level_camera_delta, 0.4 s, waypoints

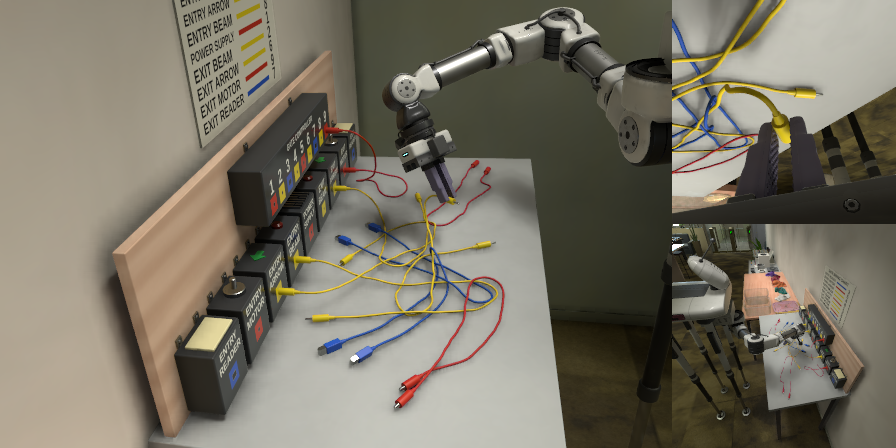R 182 537 1113, 35 85 -40, 76 -1 65, 12. Base. Camera 643, -4 47 88, 100 8 0

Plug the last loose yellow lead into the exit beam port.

R467496519499562500489 B501500500
